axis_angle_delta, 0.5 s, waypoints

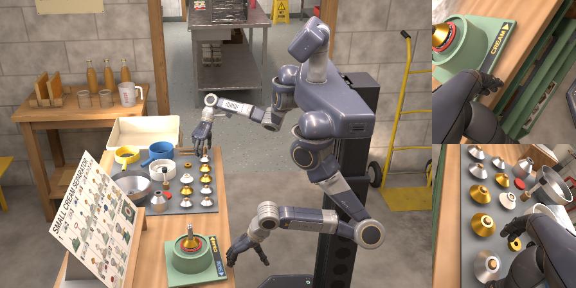R 416 -438 71, 0 2 -100, 51 86 2, 72, tips 15 3 125, 24 90 126, 6 90 125, -10 40 66, -22 39 60. L 264 255 38, -23 7 -97, -89 39 23, 96, tips 15 12 123, 21 -106 124, 4 -106 125, -13 -107 122, -28 -104 102. Base. Camera 380 1322 1093, -1 -87 -49, -100 2 -2

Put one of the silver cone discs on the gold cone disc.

right position: 0.0 -0.7 -4.3; rotation: -0.97 -0.16 0.20 0.5; gripper: 7.2; thumb: 0.0 0.0 0.0; index: 0.0 0.0 0.0; middle: 0.0 0.0 0.0; little: 0.0 0.0 0.0
left position: 0.0 0.1 0.0
base: 0.0 0.0 0.0
